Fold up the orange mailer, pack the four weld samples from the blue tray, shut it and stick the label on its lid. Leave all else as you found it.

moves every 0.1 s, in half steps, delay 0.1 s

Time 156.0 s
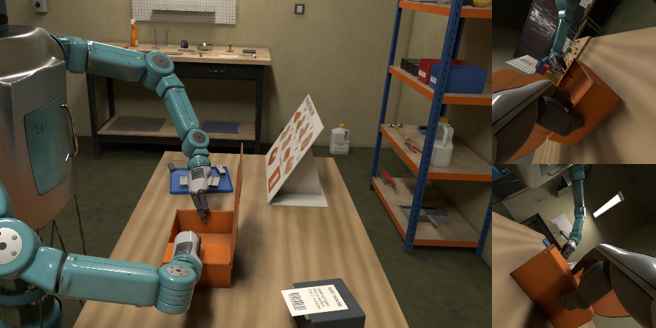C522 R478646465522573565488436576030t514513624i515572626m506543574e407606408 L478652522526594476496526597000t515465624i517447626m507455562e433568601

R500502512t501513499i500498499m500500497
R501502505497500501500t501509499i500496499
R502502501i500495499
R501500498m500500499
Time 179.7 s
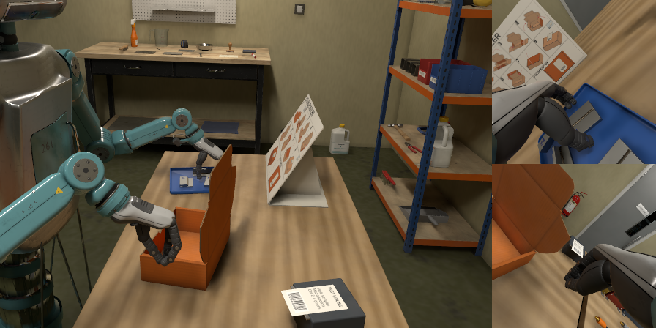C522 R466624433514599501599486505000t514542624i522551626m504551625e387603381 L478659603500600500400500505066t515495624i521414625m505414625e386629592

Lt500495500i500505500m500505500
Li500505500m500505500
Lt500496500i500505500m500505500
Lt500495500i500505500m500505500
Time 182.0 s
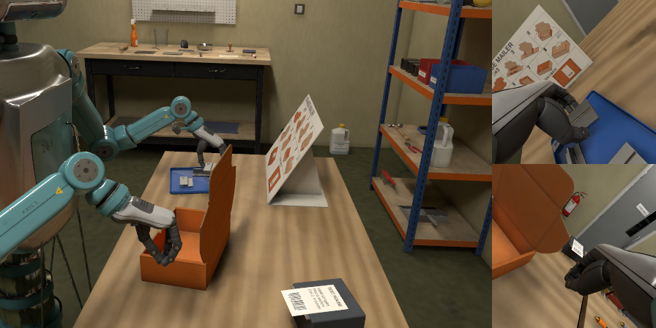C522 R466624433514599501599486505000t514542624i522551626m504551625e387603381 L478644603500600501400500505042t515483624i522426625m504426625e390626595

hold
hold
hold
L502498501500502500500e497496510
L503498502499504497500e493492517
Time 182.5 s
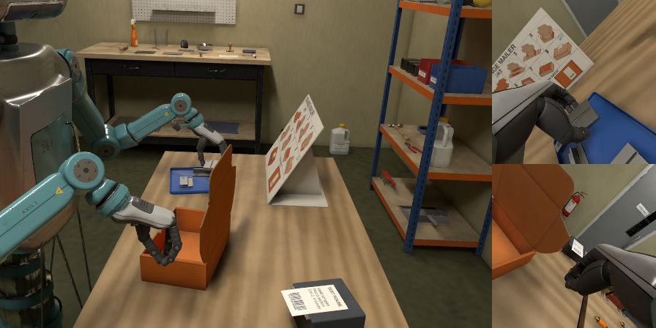C522 R466624433514599501599486505000t514542624i522551626m504551625e387603381 L478644603500600500400500505042t515483624i522426625m504426625e390626596

L504496505499508493500e485488526
L506494506500512488500e478484538
L508494502497516485500e470476549
L508492498496518482500e463468557
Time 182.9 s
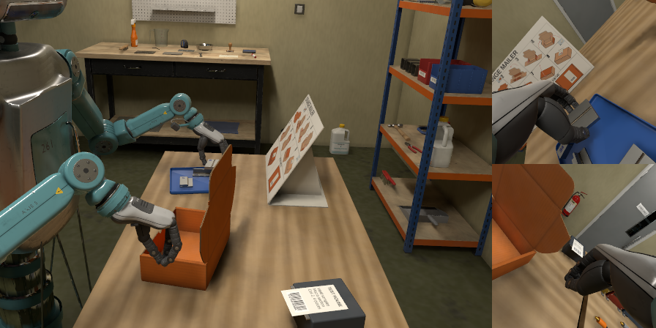C522 R466624433514599501599486505000t514542624i522551626m504551625e387603381 L480643604508600499401508513042t515483624i522426625m504426625e386622604

L504490489496520479500e458458561
L500488479495522476500e454450564
L493488471493522475500e454444564
L489488464492522474500e456438560
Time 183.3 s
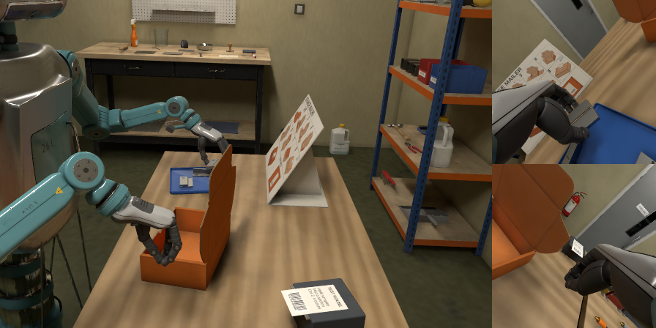C522 R466624433514599501599486505000t514542624i522551626m504551625e387603381 L480641600523597494407524528042t515483624i522427625m504426625e377612617

L482490460491520476500e461432556
L478490458491518476500e466426552
Rt501502499 L474492460491516476500e476424546
L471490463490512478500e484426539
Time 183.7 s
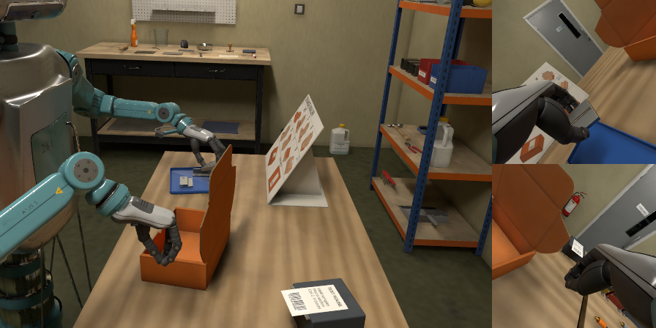C522 R466624433514599501599486505000t514542624i522551626m504551625e387603381 L476639591538591484417542537042t515483624i522427625m504426625e370598628

L471492465489508480500e493430533
L470492467489506480500e497438526
L466492471489504480500e495452518
L465494476490502481500e493464512
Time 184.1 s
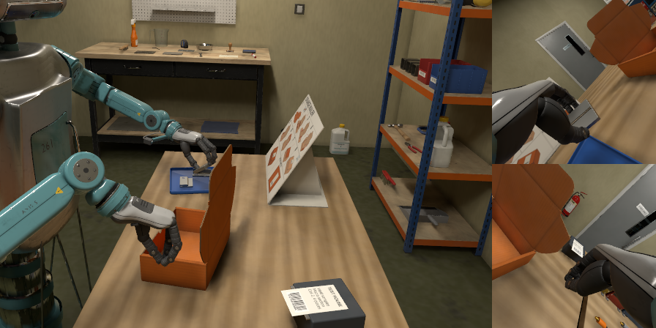C522 R466624433514599501599486505000t515541624i522551626m504551625e387603381 L470638584550583475426556537042t515483624i522427625m504426625e368585633

L470494483491500483500e497470510
L477494492494498487500e504470509
L482496495494498490500e508478507
L488498498497498494500e507484504
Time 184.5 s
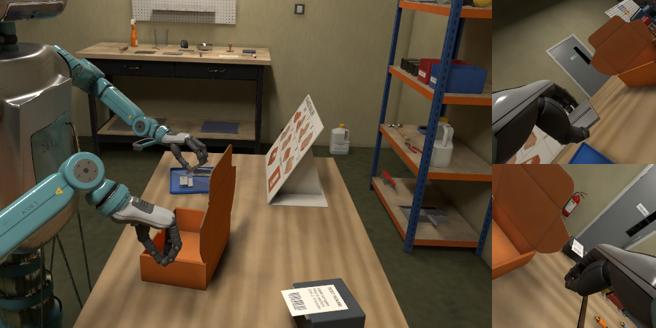C522 R466624433514599501599486505000t515541624i522551626m504551625e387603381 L465636581559575471432566533042t515483624i522427625m504426625e368580635

Le503492502
Rt501503499
hold
L500498500501500498500
hold
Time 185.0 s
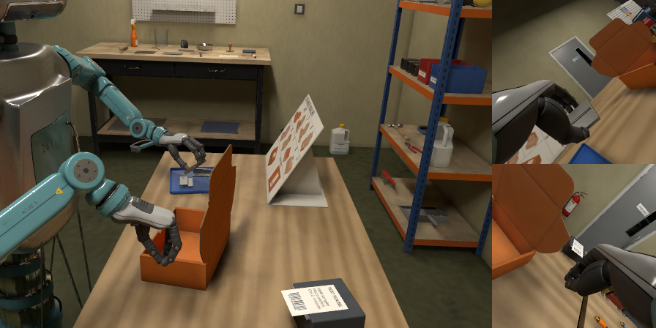C522 R466624433514599501599486505000t515542624i522551626m504551625e387603381 L465636581560575471433566532042t515483624i522427625m504426625e368579635

hold
hold
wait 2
L503498486500496504500e486524492
L505496471502494508500e485538487
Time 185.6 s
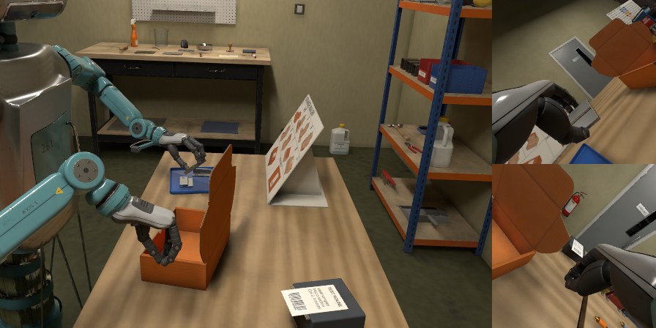C522 R466624433514599501599486505000t515542624i522551626m504551625e387603381 L465637580560575472432566532042t515483624i522427625m504426625e367581634

L505494459502498508500
L505494455504498509500
L508494454505492512500
L509496452507490516500
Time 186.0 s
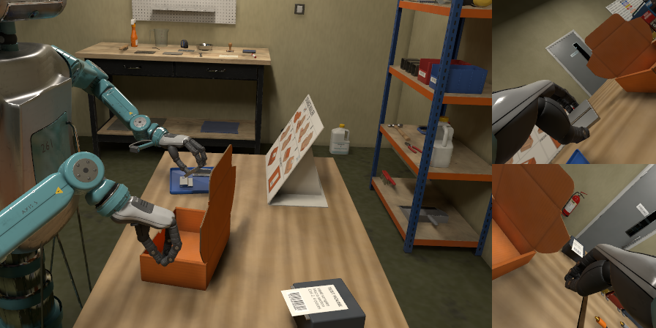C522 R466624433514599501599486504000t515542624i522551626m504551625e387603381 L466636571555580476426560531042t515483624i522427625m504426625e374581635

L507496447506490517500
L510494434505490519500
L515494412507488525500
L517494393511488529500
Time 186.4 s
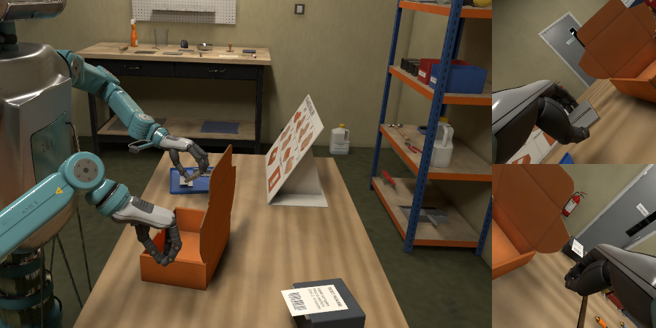C522 R466624433514599501599486505000t515542624i522551626m504551625e387603381 L468636558544588484416547526042t515483624i522427625m504426625e384591630

L513494383511490529500
L509494383508492526500e603592395
L505498386506492522500e595572386
L503500386505494519500e583556379
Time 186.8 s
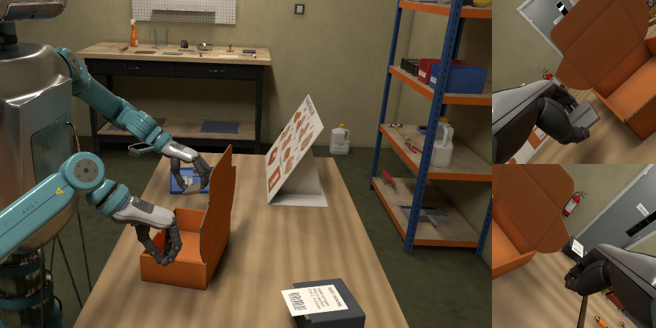C522 R466624433514599501599486505000t515542624i522551626m504551625e387603381 L470636533527596493407528522042t515483624i522427625m504426625e405611609

L501500385504496516500e570542377
L501500385503498515500e563530377
L501500385503498515500e553518378
L501500385503498515500e544508378
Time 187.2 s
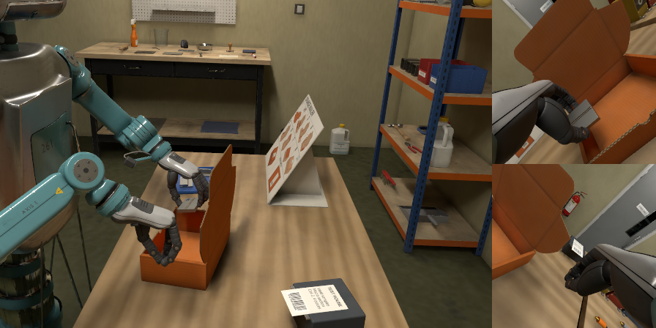C522 R466624433514599501599486504000t515542624i522551626m504551625e387603381 L469637509515599496403515521042t515483624i522427625m504426625e418618582

L501500385502498513500e536498380
L500502387502498513500e528490382
L500506392503498515500e522484388
L499516405502498513500e522474413
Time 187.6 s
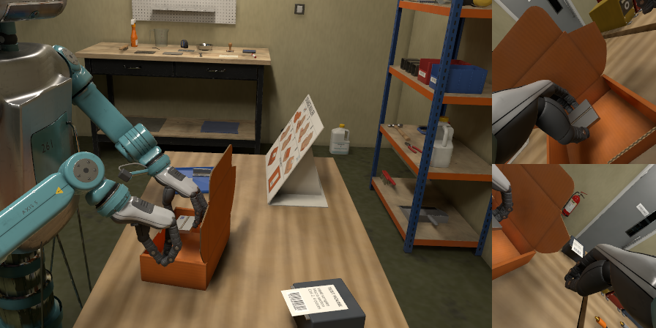C522 R466624433514599501599486504000t515542624i522551626m504551625e387603381 L469638485504600499402504520042t515483624i522427625m504426625e425616557

L499538433501498507500e521472455
L499558465e519478490
L500576488499500502500e512490511
R500500500 L502576501e499504513
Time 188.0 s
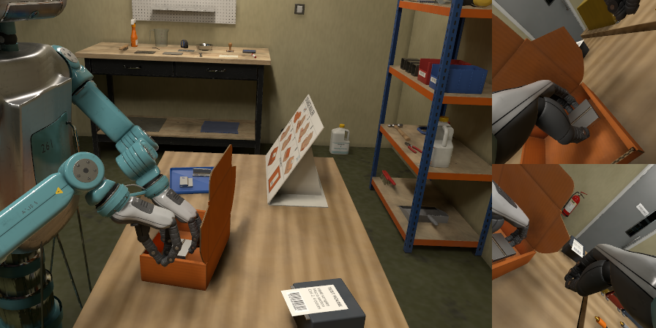C522 R466624433514599501599486505000t515542624i522551626m504551625e387603381 L468649476500600501402500519042t515483624i522427625m504426625e428612551

L501558503e492510509
L499540502
L500524500
L500514500
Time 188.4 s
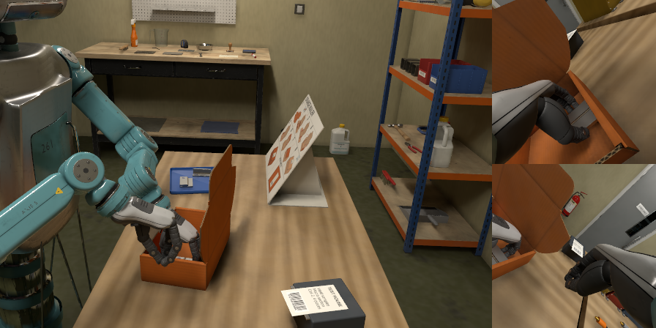C522 R466624433514599501599486505000t515542624i522551626m504551625e387603381 L469659476500600500402500519042t515483624i522427625m504426625e427614552

hold
Rt501503499
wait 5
L500500500t501484498i499510498m500505499
Lt501500500i500501500m500501500
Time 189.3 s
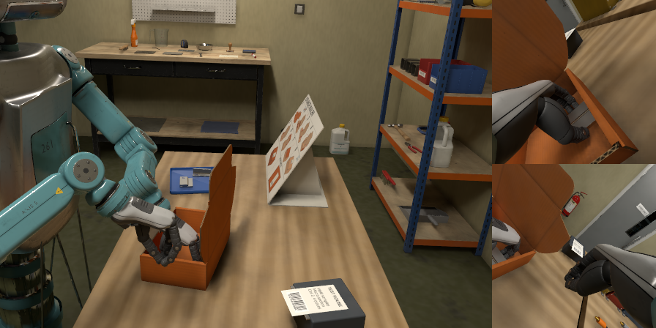C522 R466624433514599501599486505000t515542624i522551626m504551625e387603381 L469660476500600500402500519042t515484624i522427625m504426625e426614552

Lt500501500i500499500m500499500
Lt500501500i500498500m500498500
Lt500501500i500498500m500497500
Lt500502500i500497500m500497500
Lt500506500i500492500m500492500
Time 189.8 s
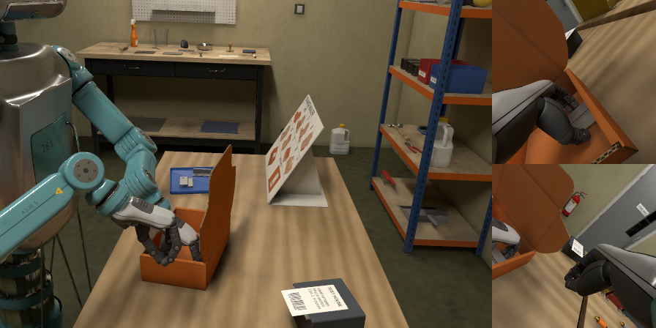C522 R466624433514599501599486505000t515542624i522551626m504551625e387603381 L468660476500600500402500519048t515487625i522424626m504423625e427614552

Lt500510500i500487500m500488500
Lt500512500i500485500m500486500
hold
hold
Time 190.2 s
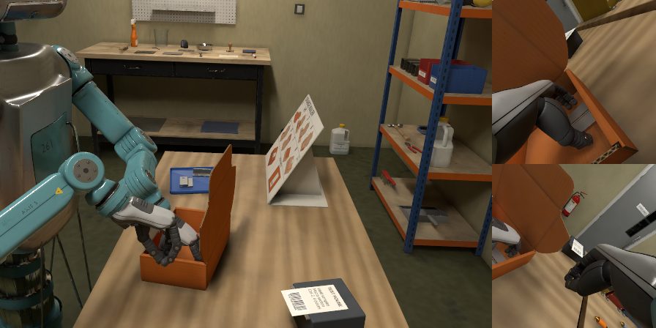C522 R466624433514599501599486505000t515542624i522551626m504551625e387603381 L468660476500600500402500519073t515497625i522409626m504410626e427614552

hold
hold
L500498500
L500494500
L502488501t500499500
